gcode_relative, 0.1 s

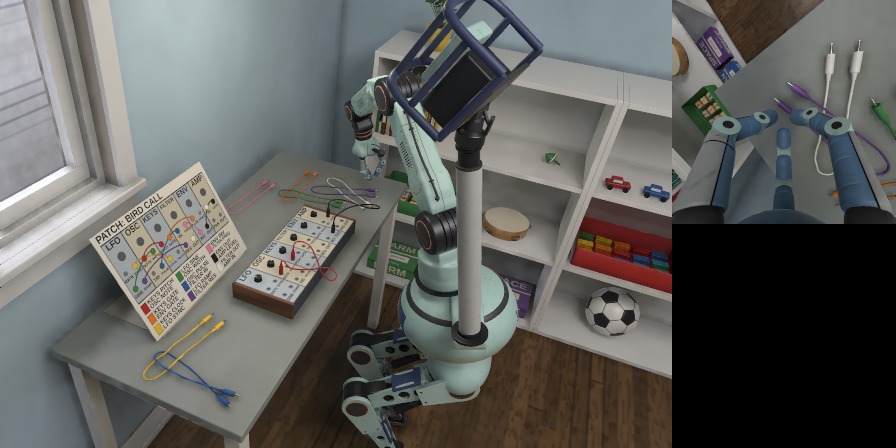R 173 -491 822, -27 -5 -96, 95 17 -27, 17, tips 0 -17 146, 14 8 146, -14 8 147. Base. Camera 166 1193 1787, 6 -81 -58, -99 -12 7

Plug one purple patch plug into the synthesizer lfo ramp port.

G91 G1 X-0.1 Y-0.1 Z-0.7
